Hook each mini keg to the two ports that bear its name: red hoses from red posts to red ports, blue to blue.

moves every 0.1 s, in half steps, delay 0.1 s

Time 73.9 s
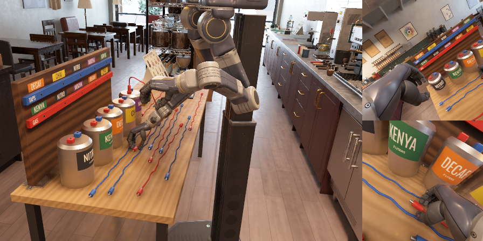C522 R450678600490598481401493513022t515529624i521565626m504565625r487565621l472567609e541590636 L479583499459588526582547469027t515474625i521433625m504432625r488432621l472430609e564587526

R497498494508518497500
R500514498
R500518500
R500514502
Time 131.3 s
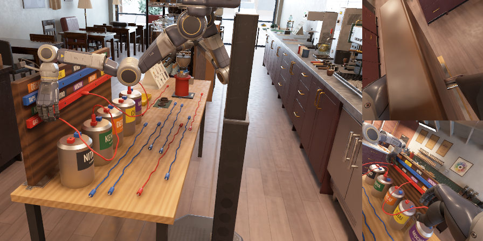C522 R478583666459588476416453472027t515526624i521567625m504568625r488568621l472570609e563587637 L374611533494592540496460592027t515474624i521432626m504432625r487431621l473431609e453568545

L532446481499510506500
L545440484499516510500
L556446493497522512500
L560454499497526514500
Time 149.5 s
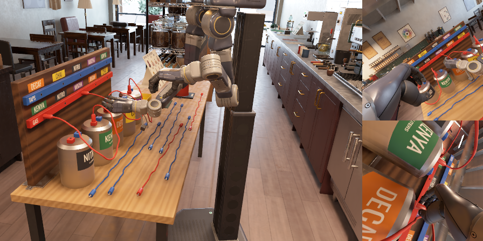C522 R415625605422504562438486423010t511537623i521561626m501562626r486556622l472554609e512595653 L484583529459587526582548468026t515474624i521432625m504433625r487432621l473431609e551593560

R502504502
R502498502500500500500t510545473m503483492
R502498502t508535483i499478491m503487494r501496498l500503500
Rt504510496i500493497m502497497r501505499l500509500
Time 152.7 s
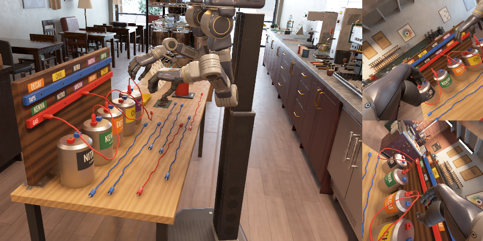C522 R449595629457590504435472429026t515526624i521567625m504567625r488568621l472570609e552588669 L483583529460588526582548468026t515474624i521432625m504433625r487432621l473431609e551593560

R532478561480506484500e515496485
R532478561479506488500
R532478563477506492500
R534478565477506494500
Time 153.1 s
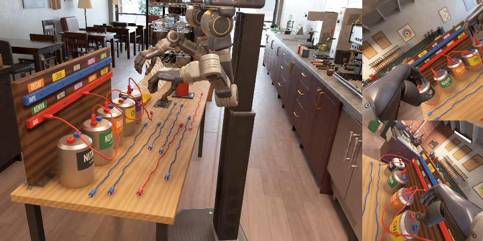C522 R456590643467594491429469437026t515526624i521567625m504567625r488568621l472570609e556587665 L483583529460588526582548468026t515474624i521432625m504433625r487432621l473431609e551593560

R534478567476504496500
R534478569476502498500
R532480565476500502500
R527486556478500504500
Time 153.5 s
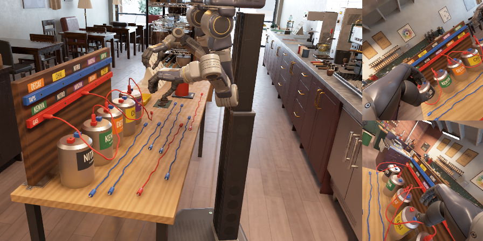C522 R463586655469592477426461444026t515526624i521567625m504567625r488568621l472570609e555588658 L483583529460588527582548468026t515474624i521432625m504433625r487432621l473431609e551593560

R517494533486500501500
hold
hold
hold
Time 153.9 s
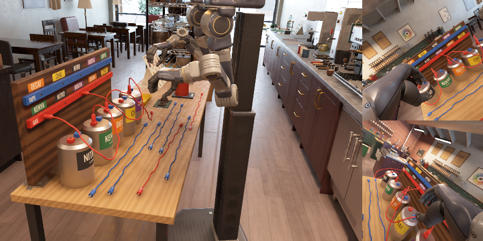C522 R468583665467588466427453450026t515526624i521567625m504567625r488568621l472570609e551590656 L483583529460588526582547468026t515474624i521432625m504433625r487432621l473431609e551593560

hold
R500498500
B500498499
B499492497
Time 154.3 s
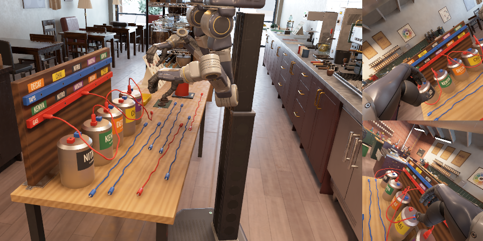C522 R467583664467588466427453450026t515526624i521567625m504567625r488568621l472570609e550590656 L483583529460588526582548468026t515474624i521432625m504433625r487432621l473431609e551593560

B498484494
B497475490
B497466487
B496459484
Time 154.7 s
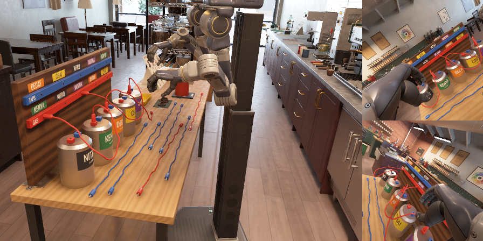C522 R468582671467588467426454451026t515526624i521567625m504567625r488568621l472570609e551590663 L482583535460587528581548467026t515474624i521432625m504433625r487432621l473431609e551593567

B495453482
B494448480
B493444478
B493442476
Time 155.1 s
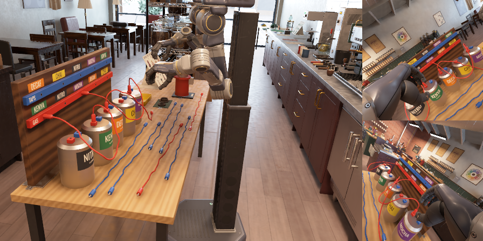C522 R472583697465588468424453455026t515526624i521567625m504567625r488568621l472570609e554590683 L478583561462588529580547462026t515474624i521432625m504433625r487432621l473431609e549593587

B493439475
B493438475
B492438476
B493439477
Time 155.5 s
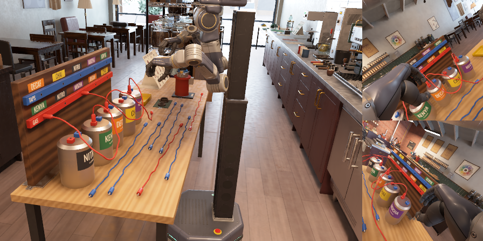C522 R480583730462588471420454461026t515526624i521567625m504567625r488568621l472570609e560590710 L475583594464588532576548456026t515474624i521432625m504433625r487432621l473431609e547593614

B493442477
B494446478
B494451481
B495457483
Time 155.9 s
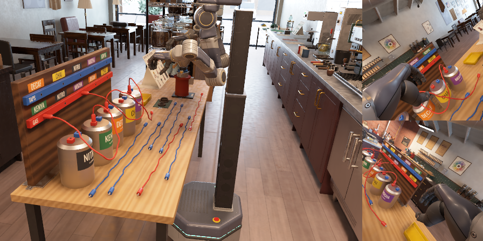C522 R489583762460588474418453467026t515526624i521567625m504567625r488568621l472570609e568590735 L475583626466588534573547451026t515474624i521432625m504433625r487432621l473431609e548593641

B496464486
B497471489
B498479492
B499488494
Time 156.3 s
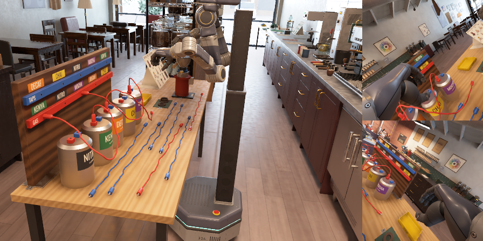C522 R497583781459588475416453471026t515526624i521567625m504567625r488568621l472570609e574590751 L476583646468588536571547448026t515474624i521432625m504433625r487432621l473431609e550593658

hold
hold
hold
hold
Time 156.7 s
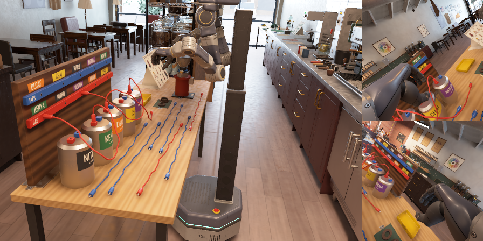C522 R498583785459588476416453472026t515526624i521567625m504567625r488568621l472570609e576590753 L476583650468588536570547447026t515474624i521432625m504433625r487432621l473431609e550593661

hold
hold
hold
hold
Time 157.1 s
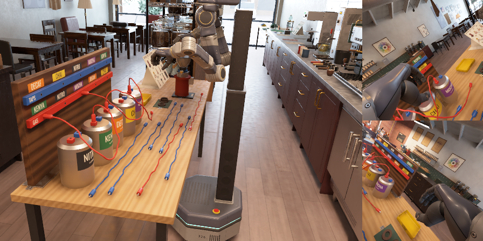C522 R498583784459588476416453472026t515526624i521567625m504567625r488568621l472570609e575590753 L476583649468588537570548447026t515474624i521432625m504433625r487432621l473431609e550593661

hold
L500506504500502496500l500501500
L502534540492506481500t500497500i500502500r500503500l500502500
L503562578483512465500t501486496i500507498m500503499
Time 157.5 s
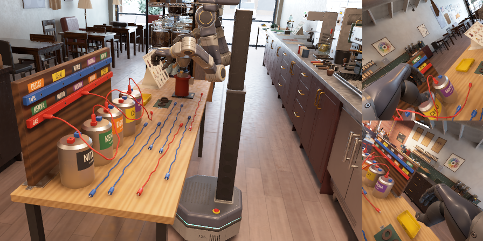C522 R498583784459588476416453472026t515526624i521567625m504567625r488568621l472570609e575590754 L476583650470588537571547447026t515474624i521432625m504433625r487432621l473431609e551593661

L505572594481514464500t500495499i500502500m500501500
L503572594481510466500t501486496i500507498m500505499
L500568590479504472500t499503501i500498500m500499500
L498566587480500476500t500493498i500504499m500502499
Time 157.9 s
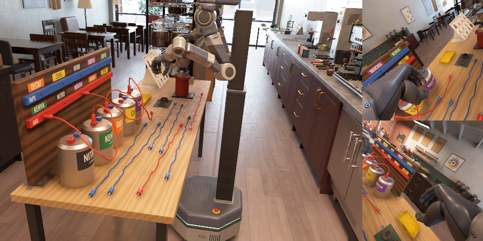C522 R498583784459588476416453472026t515526624i521567625m504567625r488568621l472570609e575590754 L478599668498597525574519436013t516464622i521437624m504435625r487434621l473432609e562589653

L500566586482496480500t499510503i500496502m500499501
L500568588484492483500
L504570590487488487500
L506570588489482491500
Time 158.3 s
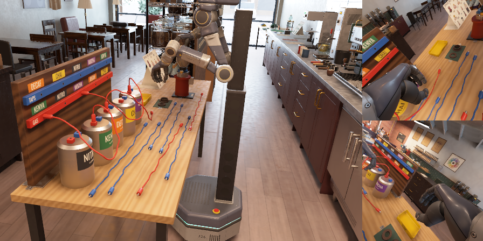C522 R498583784459588476416453472026t515526624i521567625m504567625r488568621l472570609e575590753 L478614687514598512577497437017t515468624i521436625m504435625r487434621l473432609e559589646

L510570583493478493500
L511568577497478494500
L513566571500478496500
L514566567502476498500
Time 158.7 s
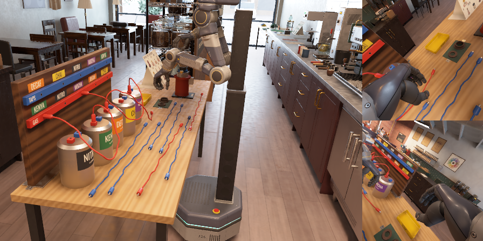C522 R498583784459588476416453472026t515526624i521567625m504567625r488568621l472570609e575590753 L480630706519598508585487449021t515471624i521435626m504435625r487434621l473432609e554591644

L516568563504474498500
L513570559506476499500
L505578550506478501500
L492586541507478505500
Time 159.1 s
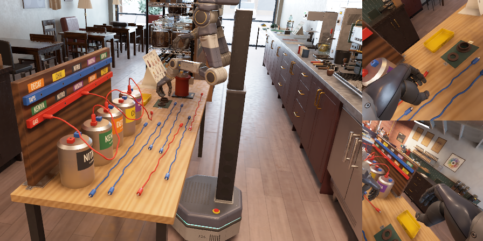C522 R498583784459588476416453472026t515526624i521567625m504567625r488568621l472570609e575590753 L483645721519597513593487465021t515471624i521435626m504435625r487434621l473432609e549593645

L462586528505480512500
L433576514502484518500
L413552510500488520500
L407526511498490520500
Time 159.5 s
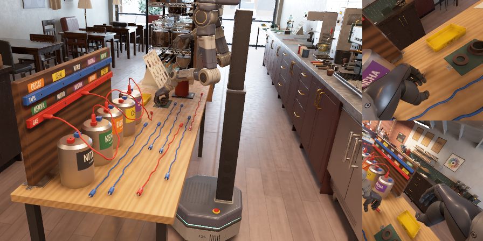C522 R498583784459588476416453472026t515526624i521567625m504567625r488568621l472570609e575590753 L474664728509598518597495478021t515471624i521435626m504435625r487434621l473432609e540595650

L426510509495494516500
L456502506497496510500
L482500502
L498498498
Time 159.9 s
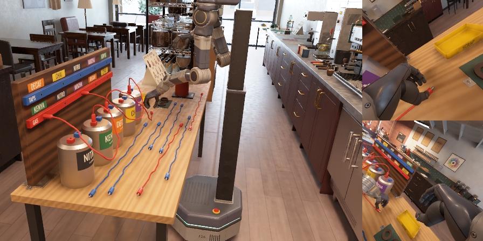C522 R498583784459588476416453472026t515526624i521567625m504567625r488568621l472570609e576590753 L458668730497599516598506483021t515471624i521435626m504435625r487434621l473432609e529596656

L502498498500500502500
hold
hold
L503504494500488500500
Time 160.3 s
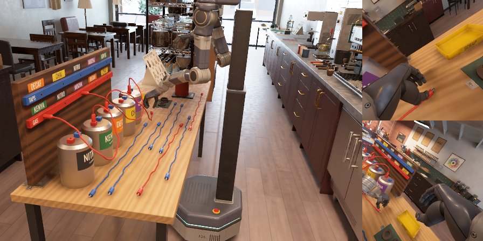C522 R498583784459588476416453472026t515526624i521567625m504567625r488568621l472570609e576590753 L457668730495599516598507483021t515471624i521435626m504435625r487434621l473432609e529596656

L507508489500478500500
L507510487500476500500
L507510487500474500500
L509510487500474500500
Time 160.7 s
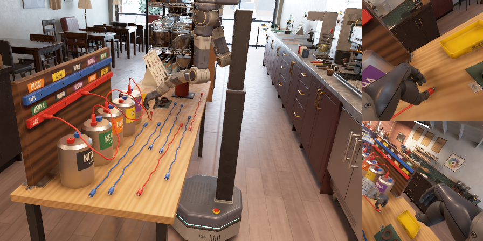C522 R498583784459588476416453472026t515526624i521567625m504567625r488568621l472570609e575590754 L458670728494599515600507496021t515471624i521435626m504435625r487434621l473432609e528596657

L509512489500476500500
L505516493500486500500
L502522496
L502524498
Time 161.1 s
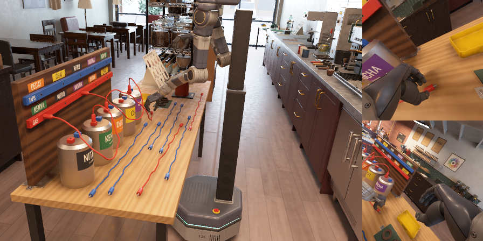C522 R498583784459588476416453472026t515526624i521567625m504567625r488568621l472570609e575590753 L459673727491599514599507513021t515471624i521435626m504435625r487434621l473432609e526596658

L502522500
L502516500
L502512498
L502508498
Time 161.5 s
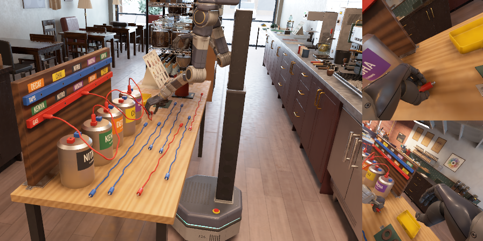C522 R498583784459588476416453472026t515526624i521567625m504567625r488568621l472570609e575590753 L459678726491599514599507513021t515471624i521435626m504435625r487434621l473432609e524595660

hold
Lt501495500i500506500m500505500r500504500l500505500
hold
Lt501495500i500507500m500505500r500504500l500505500
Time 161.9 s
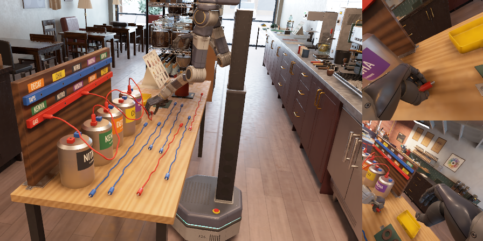C522 R498583784459588476416453472026t515526624i521567625m504567625r488568621l472570609e576590753 L459678727491599514599507513020t514471624i521436626m504436625r487435621l472434609e523595660

Lt501499500i500502500m500505500r500504500l500505500
Lt501493498i500504498m500501499r500507500l500506500
Lt502482494i499510496m500503498
Lt504471489i499514494m500505497r500504500
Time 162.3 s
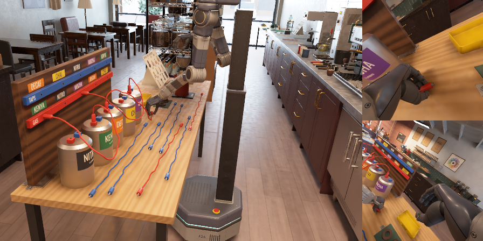C522 R498583784459588476416453472026t515526624i521567625m504567625r488568621l472570609e576590753 L459678727491599514599507513015t514471625i521441626m504441626r487442621l472441609e523595660

Lt504470488i499516494m500507497
hold
Lt504471488r500502500l500501500
Li499517493m501508497
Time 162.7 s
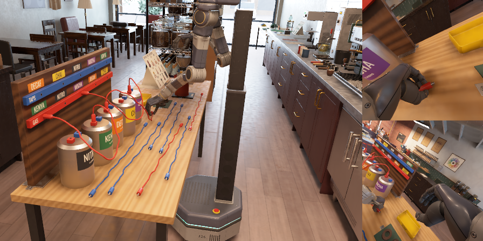C522 R498583784459588476416453472026t515526624i521567625m504567625r488568621l472570609e576590754 L459678727491599514599507513012t515467624i521441625m504440625r487444622l472443609e523595660

Lt504471488l500501500
hold
L500496498
L500480498
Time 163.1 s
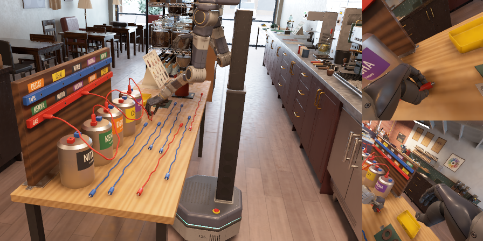C522 R498583784459588476416453472026t515526624i521567625m504567625r488568621l472570609e575590753 L459678727491599514599507513012t515468624i523441625m504441625r487445622l472444609e523595660

L513464493t503473490i497516494r500503499l500501500
L538458480t502478493i497513496m500506498
L555454469500498500500
L559448462502496500500t503475491i499516494m500508497l500501500
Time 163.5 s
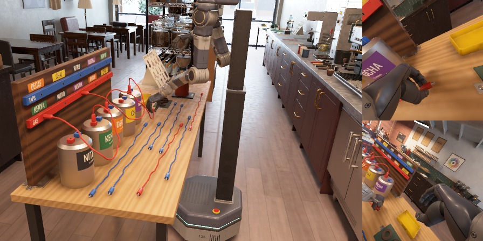C522 R498583785459588476416453472026t515526624i521567625m504567625r488568621l472570609e575590754 L462672725491599514599507513012t515467624i521440626m504440625r487445622l472445609e529596656

L552440455506492499500t503472488i500519493m500509496r501503500
L539430446508484499500t503469487i499520492m501510496l500501500
L521424442512478499500m501510496
L503422440516472499500
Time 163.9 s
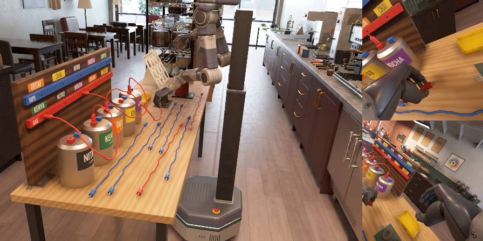C522 R498583784459588476416453472026t515526624i521567625m504567625r488568621l472570609e575590754 L474658715491598517598506520012t515467624i522441626m504441626r487446623l472446609e545594645

L492422438516468499500r500503499l500501500
L486422439516466499500
L484424439516468499500
L486424439518468500500
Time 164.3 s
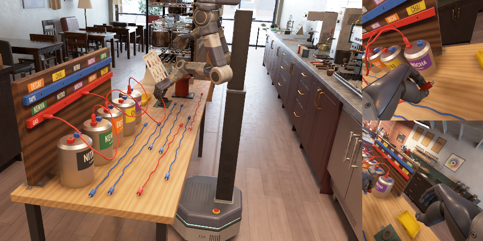C522 R498583784459588476416453472026t515526624i521567625m504567625r488568621l472570609e575590754 L472640702487596526590501543012t515467625i518441626m504441626r487447622l472447609e556590641

L487424441518468500500e524490498
L485424441516468499500e514494503
L485424441516468499500e509498511
L485424441518468498500t503471488i502519493
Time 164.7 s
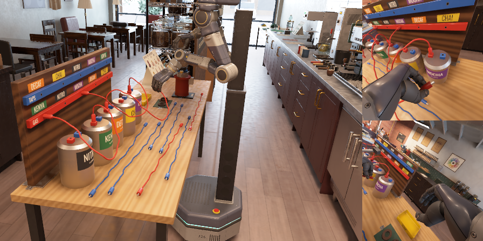C522 R498583784459588476416453472026t515526624i521567625m504567625r488568621l472570609e575590754 L469625690480592534579494561012t516467625i518441626m504441626r487447622l472447609e562587640

L479428442518468498500t503469487i501520493
L465432443516468499500t502476492i500516495m500507497
L447440445516468499500t502476491m500508497
L429450450514472499500i500517494r500503499l500501500
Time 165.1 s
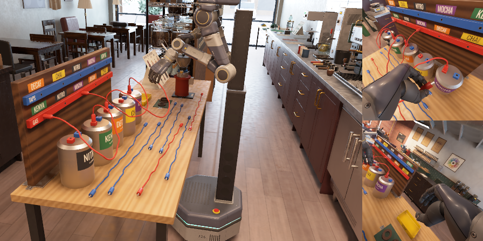C522 R498583784459588476416453472026t515526624i521567625m504567625r488568621l472570609e575590754 L463607676471586541559482579012t516467625i520441627m504441626r487447623l472447609e560589646

L416460455512474499500t502475491
L410468458512476499500
L408472460512476499500
L408472462512476499500
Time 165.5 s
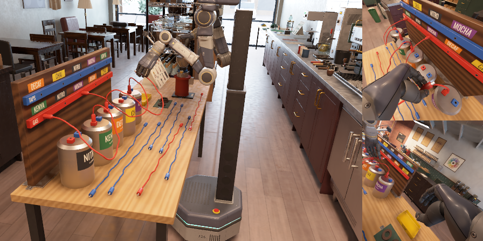C522 R498583784459588476416453472026t515526624i521567625m504567625r488568621l472570609e575590754 L444597666463582543542473587012t516468625i521441627m503442626r487448623l472448609e536596656

L406476462512478499500
L406484462512478497500
L413504466507482493500t502473490i499517493m501508496r501503499
L427536475505488489500t502470488i499519493m501509496
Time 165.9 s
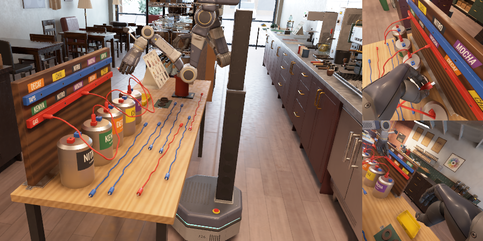C522 R498583784459588476416453472026t515526624i521567625m504567625r488568621l472570609e575590753 L425593659458579544527465589012t516468625i521441627m503442626r487448623l472448609e511593660

L444564485503494484500t503468487i499520492m501510496
L459586494500500480500t503466486i499521492
L474584498498502482500
L486562499497502488500i501522491m501511495
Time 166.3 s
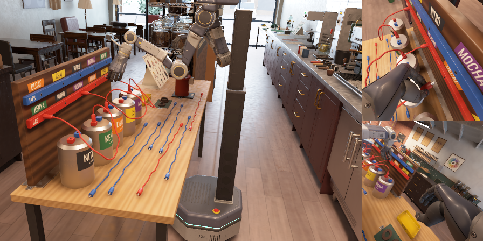C522 R498583784459588476416453472026t515526624i521567625m504567625r488568621l472570609e576590753 L409605654465583544516458590011t516467625i518441627m503442626r487448622l472448609e500589660

L494536501497502494500
L500514500
hold
L504500500500500500500
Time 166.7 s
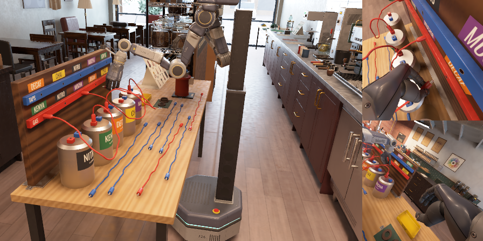C522 R498583784459588476416453472026t515526624i521567625m504567625r488568621l472570609e576590753 L406615654471585544514459590011t517466625i515440627m503442626r487450622l472448609e499589660

hold
hold
L502498500
hold
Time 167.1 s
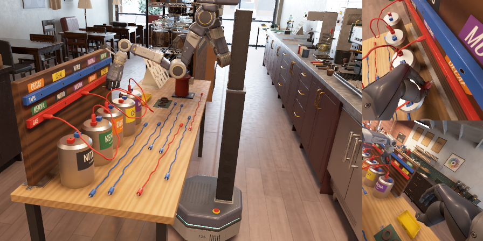C522 R498583784459588476416453472026t515526624i521567625m504567625r488568621l472570609e576590753 L407615654471585544514459590011t517466625i515440627m503442626r487450622l472448609e499589660

hold
hold
hold
L496496498500512498500
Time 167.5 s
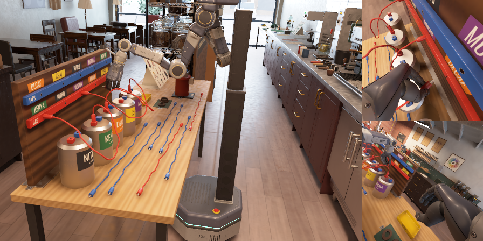C522 R498583784459588476416453472026t515526624i521567625m504567625r488568621l472570609e576590753 L407615654471585544514459590011t517466625i516440627m503442626r487450622l472448609e499589660

L492494497500524498500
L489492495500526498500
L490492497500526498500
L490492497500526498500
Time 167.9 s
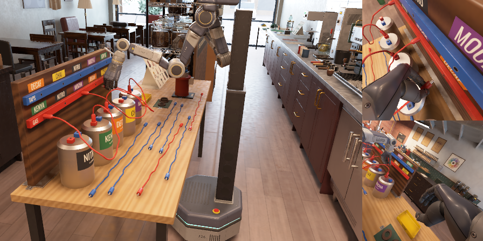C522 R498583784459588476416453472026t515526624i521567625m504567625r488568621l472570609e576590753 L405614654479586547526458587011t517466625i516440627m503442626r487450622l472448609e497588659

L490494497500524498500
L494496499500516500500
L500496500
hold
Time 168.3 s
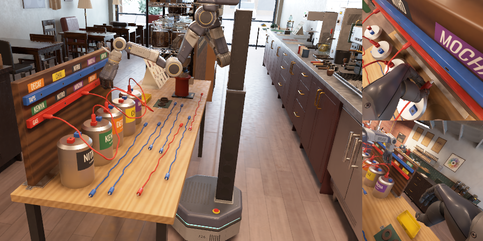C522 R498583784459588476416453472026t515526624i521567625m504567625r488568621l472570609e576590753 L403613653488586550540458582011t517466625i516440627m503442626r487450622l472448609e493586657

hold
hold
hold
L488498501500500498500
L476498504500498496500
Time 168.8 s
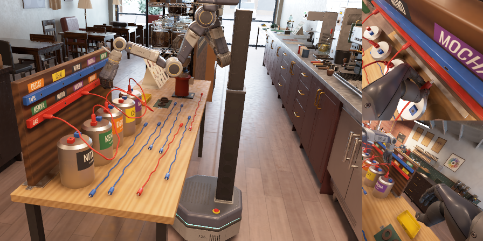C522 R498583784459588476416453472026t515526624i521567625m504567625r488568621l472570609e576590753 L403613653488586550540458581011t517466625i516440627m503442626r487450622l472448609e494586657

L476498506
L484498503
L490498501
L492498501
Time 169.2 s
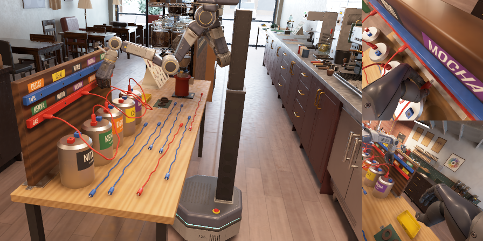C522 R498583784459588476416454472026t515526624i521567625m504567625r488568621l472570609e576590753 L398613654489586550539458582011t517466625i516440627m503442626r488450622l472448609e489583658

L492498501
L492498501
L492498503500498498500
L490498503500496498500
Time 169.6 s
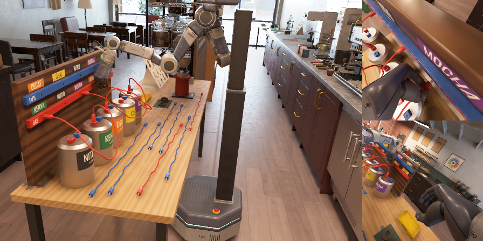C522 R498583784459588476416453472026t515526624i521567625m504567625r488568621l472570609e576590753 L396613654490586550539458582011t517466625i516440627m503442626r487450622l472448609e487582658

hold
hold
hold
Lt505455475i504530487m501515493r500501500l500501500
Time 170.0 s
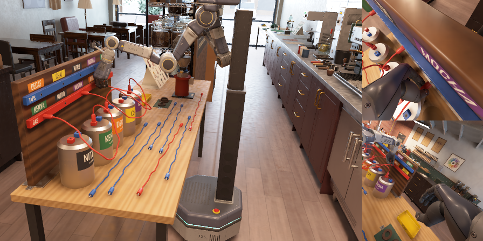C522 R498583784459588476416453472026t515526624i521567625m504567625r488568621l472570609e575590754 L395613655490586549537457583011t516467625i516440627m503442626r487450622l472448609e485580658

L494496501500498502500t506451470i503533484m502516492
L486496503500494498500t507450469i502534484m502517492
L478496506500490496500
L471492511500488498500i498534483m500518491r500503499l501501500
